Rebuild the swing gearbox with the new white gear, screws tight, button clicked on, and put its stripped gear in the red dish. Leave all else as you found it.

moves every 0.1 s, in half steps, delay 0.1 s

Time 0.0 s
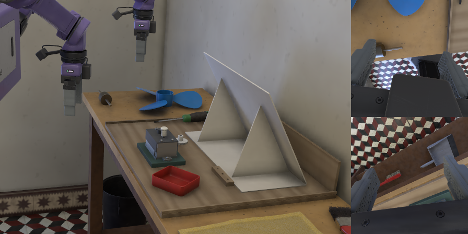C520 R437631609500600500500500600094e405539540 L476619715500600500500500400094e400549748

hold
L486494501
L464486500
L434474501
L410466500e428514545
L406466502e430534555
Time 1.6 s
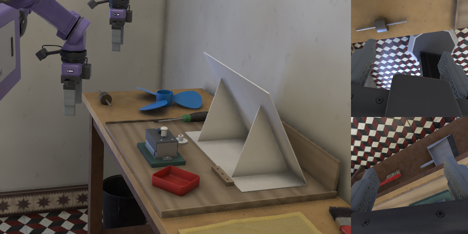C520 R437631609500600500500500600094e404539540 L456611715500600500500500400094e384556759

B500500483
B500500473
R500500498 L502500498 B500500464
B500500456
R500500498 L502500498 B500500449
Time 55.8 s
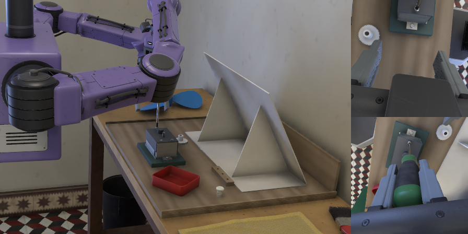C520 R495614630500600500566500575030e494589552 L490642649515582444403500474078e401587699

R500482490500566500500
R502492484500598500500e513466472
R503494480500618500500e514460468
R503496478500632500500e512456466
R503496478500636500500e510448465
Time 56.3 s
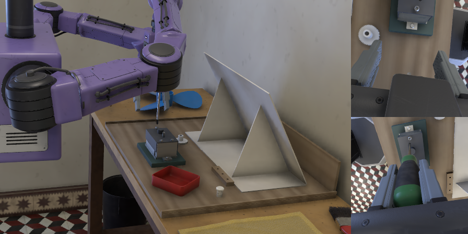C520 R495611628500600500597500523030e495582548 L490642649515582444403500474078e401587699

R503496478500638500500e506448466
R503496478500638500500
R503496478500638500500
R503496478500638500500e492440472
R503494480500638500500e487442475
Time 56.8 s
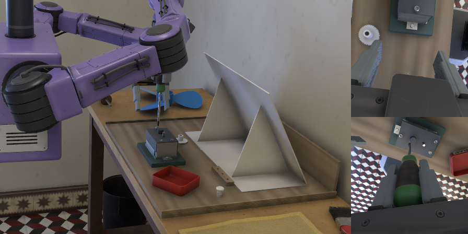C520 R496611623500600500569500428030e496570541 L490642649515582444403500474078e401587699

R503494480498636500500e482444479
R503494478498638500500e478442479
R503496478500638500500e476442480
R503496478500638500500e472444479
R503496478500636500500e469444483
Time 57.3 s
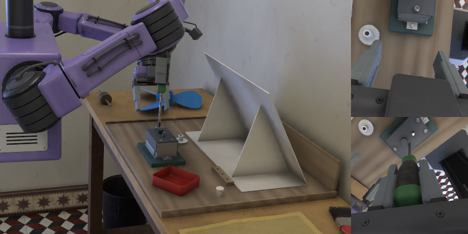C520 R496610619500600500472500404030e493557535 L490642649515582444403500474078e401587699

R503494478500636500500e464446488
R503494480500638500500e461446489
R503494480500638500500e457448492
R503496480500638500500e454450495
R503496478500638500500
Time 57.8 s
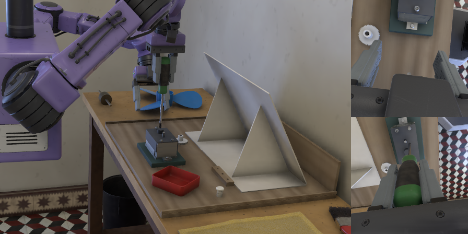C520 R497609614500600500403500476030e485545532 L490642649515582444403500474078e401587699

R503496478500638500500
R503494478500638500500
R503496478500636500500e443464505
R503496480500630500500e447470508
R502500482500618500500e453476510
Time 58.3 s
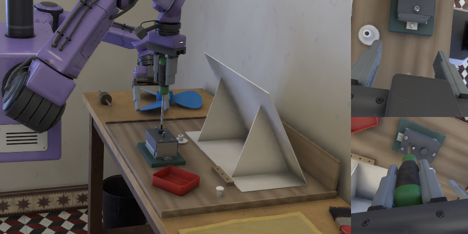C520 R498608610500600500430500572030e473535532 L490642649515582444403500474078e401587699

R501514486500586500500
R500526492500552500500
R499524496
hold
hold
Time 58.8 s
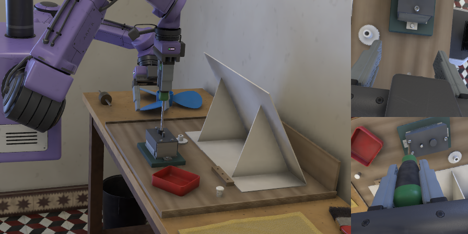C520 R498612608500600500474500597030e466532534 L490642649515582444403500474078e401587699

R500500500
R500500500500500500500
hold
R500506500
R498514500
R498522500
R498524500500494500500
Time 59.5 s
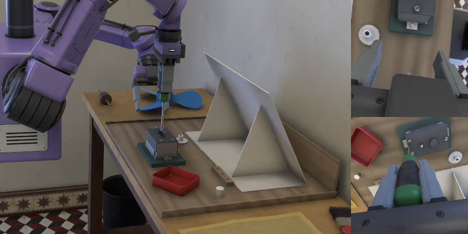C520 R498613608500600500474500597030e466532534 L490642649515582444403500474078e401587699

R500518500500452500500
R500510500500406500500
R500506498500368500500
R502506499500356502500e570534465
R502506499500354502500
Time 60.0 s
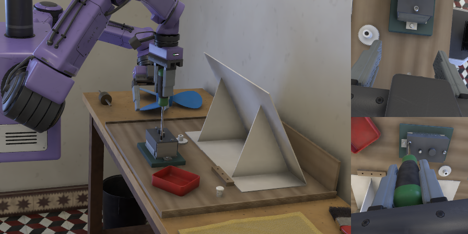C520 R498616608501600500436501576030e471534532 L490642649515582444403500474078e401587699

R502506499500354502500
R502506499500354502500e568548471
R502506499500354502500
R502506499500354502500
R504506499500354502500e555560482
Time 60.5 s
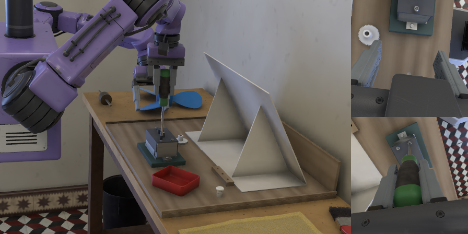C520 R498616607501600500406501467030e488545525 L490642649515582444403500474078e401587699

R502506500501352502500
R502506500501352502500
R502506500501354502500e545566492
R502506500502354500500
R501506502502354500500e539572499
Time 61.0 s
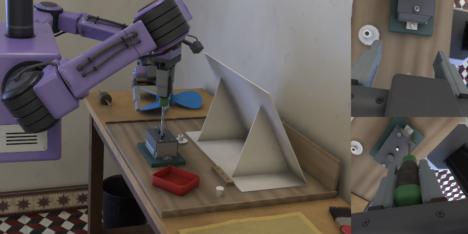C520 R498616607500600500476500403030e496555524 L490642649515582444403500474078e401587699

R501506502501354502500
R501506502501354502500e530572505
R500506502501354502500
R498506501502352500500e522574509
R498506501502352500500
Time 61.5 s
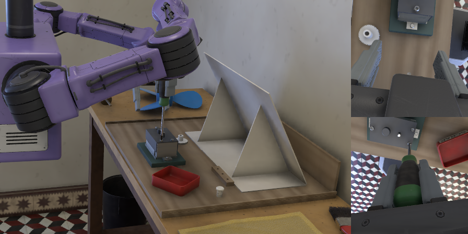C520 R498616608500600499575500434030e502569525 L490642649515582444403500474078e401587699

R498506500501354502500
R500506500501354502500e511572513
R498506500501354502500
R498504500501362502500
R500490500501410502500
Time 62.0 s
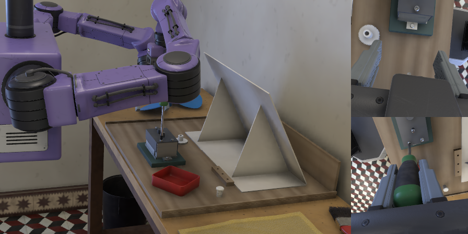C520 R498616608501600499593500537030e505582528 L490642649515582444403500474078e401587699

R500478500501472502500e499500504
R500476500501548502500e497468493
R500484500500600500500e496454491
R500494498500630500500
R502498500500640500500
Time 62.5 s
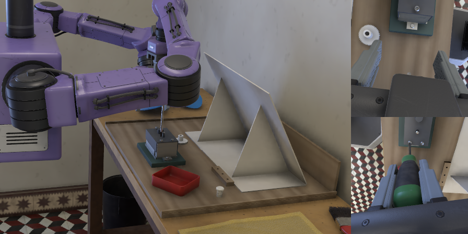C520 R498613608499600500588501548030e505582528 L490642649515582444403500474078e401587699

R502498499500640500500e488436483
R502498499500642500500
R500498498500640500500e482440488
R500498498500640500500
R500498498500640500500e477442493
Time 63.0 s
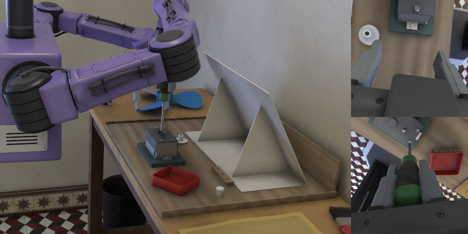C520 R498612608499600500578501438030e501565524 L490642649515582444403500474078e401587699

R500498498500642500500
R500500498500642500500
R500500498500640500500e465442500
R499500498500640500500
R499498498500640500500
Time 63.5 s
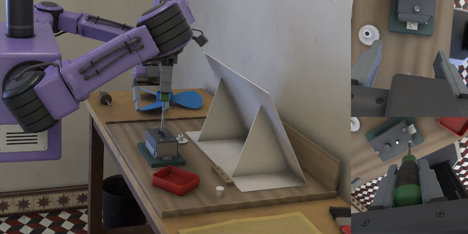C520 R499612608500600501494501400030e496554523 L490642649515582444403500474078e401587699

R499498498498640500500e455446510
R499498498500640500500
R498500500500640502500
R498498500500642500500
R498498500500642502500e443458526
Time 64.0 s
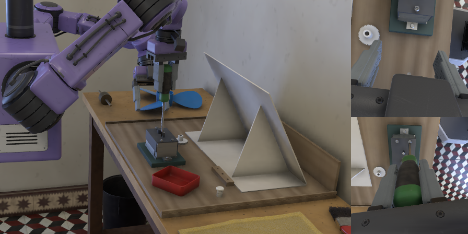C520 R498613607500600501410501457030e486543525 L490642649515582444403500474078e401587699

R498498500500642500500
R500500500500640500500
R500500500500640500500e439470531
R500500502500640500500
R498500501500640500500e459486525
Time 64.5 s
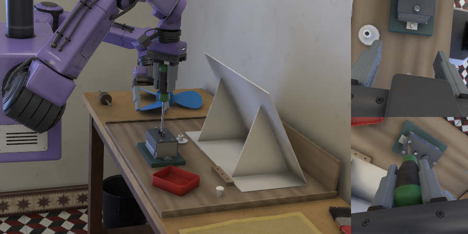C520 R498613607500600500419500559030e472534531 L490642649515582444403500474078e401587699

R500502502500640500500e480496516
R500502500500640500500e497500505
R502502500500640500500e501502502
R500502500500640500500e501502502
R500502502500642500500e499502504
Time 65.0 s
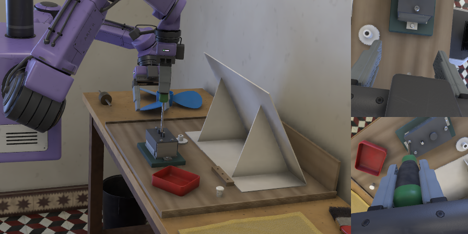C520 R498613608500600500512500599030e466532534 L490642649515582444403500474078e401587699

R500502502500634500500
R500500500500594500500
R500500498500548500500
hold
hold
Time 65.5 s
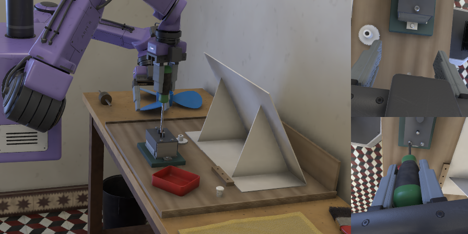C520 R498613608500600500582501557030e463532536 L490642649515582444403500474078e401587699

hold
R502500499
R502502499
hold
hold
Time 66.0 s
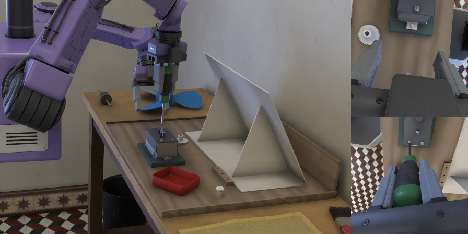C520 R498614608499600500582501557030e464532537 L490642649515582444403500474078e401587699

R500508500e506502499
R500516500500492498500e510504500
R498516500500452500500e527508490
R499510498500406500500e545512475
R499506498500370500500e559520466
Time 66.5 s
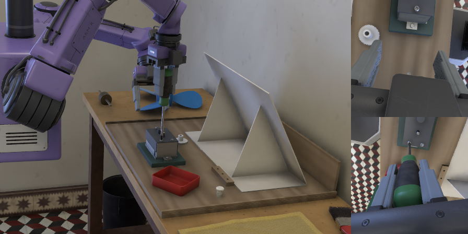C520 R498615608500600499573500568030e465532536 L490642649515582444403500474078e401587699

R500506498500358502500
R500506498500356502500
R500506498500356502500e567538468
R501506496500356502500
R501506496500356502500e566548472
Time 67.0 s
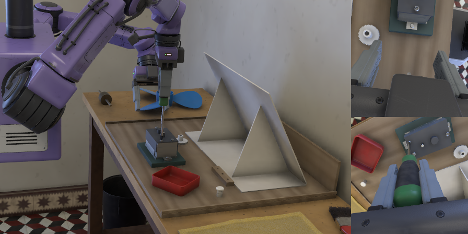C520 R498615608501600500467500594030e480539528 L490642649515582444403500474078e401587699

R503506497500356502500
R503506497498356500500e558554481
R502506499498356500500
R502506499498356500500e552562487
R502506499500356500500
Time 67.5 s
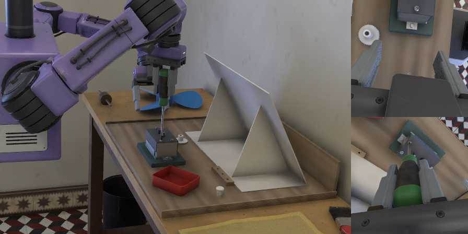C520 R498615607501600501401500516030e492550524 L490642649515582444403500474078e401587699

R503506497500354500500e545566490
R502506499500354500500
R504506499500354500500e535566498
R504506501500356500500
R504506501500356500500e528568502
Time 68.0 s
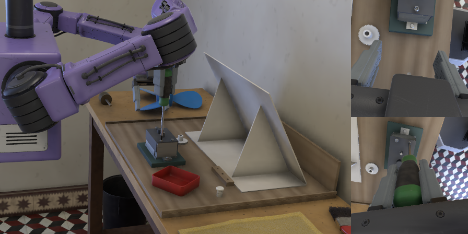C520 R498615607500600501432500427030e499560523 L490642649515582444403500474078e401587699

R502506500500356498500
R502506500502356499500e523572507
R502506500502356499500
R502506500502356500500e516574512
R502506500502356500500
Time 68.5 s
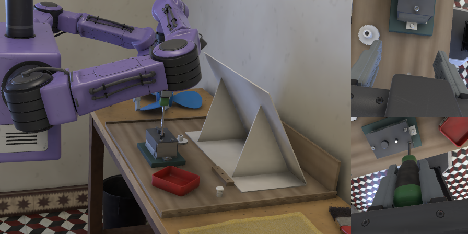C520 R499615607499600500543500409030e504576525 L490642649515582444403500474078e401587699

R501504502502356500500e508572518
R500506502502354500500
R500506502502354499500e502552517
R498506500502356500500e501532504
R498504500502356500500e501518506
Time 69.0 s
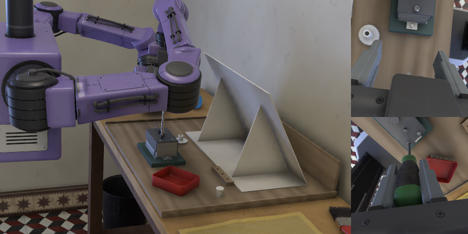C520 R499615608500600500600500495030e505587529 L490642649515582444403500474078e401587699

R498506500500356500500 Le500504500
R498502500500364500500
R498490500500412500500
R500478500501474502500
R500476500502548500500
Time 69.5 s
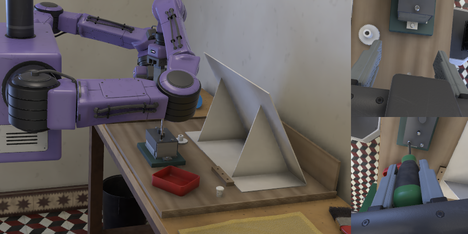C520 R498615608500600499573500569030e505592530 L490642649515582444403500474078e401587699

R500484500500600500500
R500494500500630500500
R502498500500638500500e497440479
R502498499500640500500
R502498499500640500500e491444484
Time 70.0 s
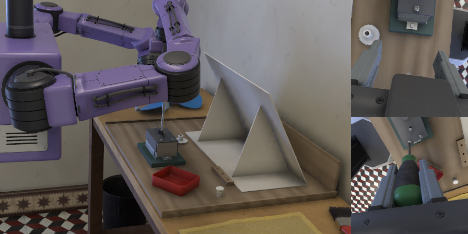C520 R498612608500600500600500497030e505581527 L490642649515582444403500474078e401587699

R502498499500642500500
R500498498500640500500
R500498498500640500500e482442488
R500498498500640500500
R499500498502642500500
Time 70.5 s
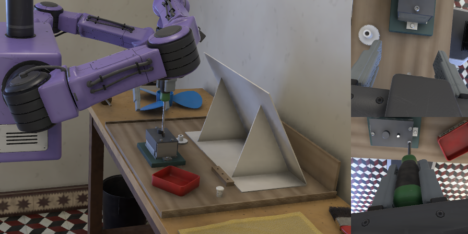C520 R499612608500600500546500411030e502567524 L490642649515582444403500474078e401587699

R500498498500642500500e471438493
R499498498500640500500
R499498498500640500500
R499500498500640500500e460442505
R498498500500640500500
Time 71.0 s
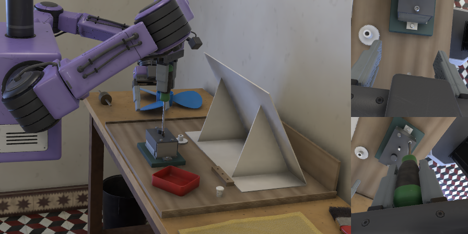C520 R499612607500600501444501417030e495554523 L490642649515582444403500474078e401587699

R498498500500640502500e456450512
R498498500500642502500
R498500500500642502500e449454517
R498500500500640500500
R498500500500640500500e445460524
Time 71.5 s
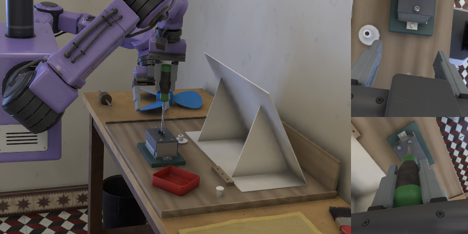C520 R498612607500600500402500520030e483540526 L490642649515582444403500474078e401587699

R500500500500640500500e449466523
R500500500500642500500
R500500502500640500500e446474529
R500500502500640500500
R500502502500640500500e455484526
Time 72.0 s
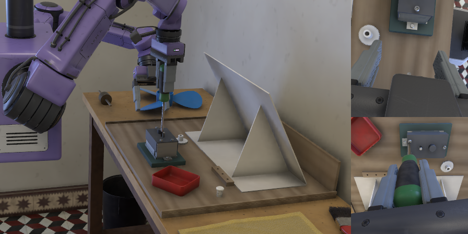C520 R498612607500600500460500592030e473534531 L490642649515582444403500474078e401587699

R500502500500640500500e474492516
R500502500500640500500e488498509
R502500500500640500500e492500506
R502502500500634500500
R500500500500594500500e483496512
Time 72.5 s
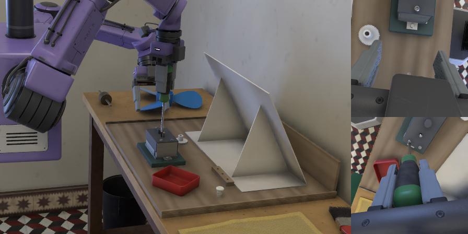C520 R498613608500600500561500579030e466532534 L490642649515582444403500474078e401587699

R500500500500548500500
hold
hold
hold
R499502498500500500500
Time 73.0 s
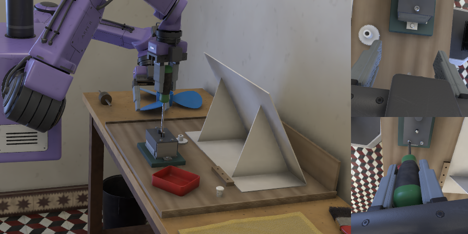C520 R499613608500600500582500557030e464532536 L490642649515582444403500474078e401587699

hold
R499502498498502500500
R500502498
R500510500
R500518500500492500500
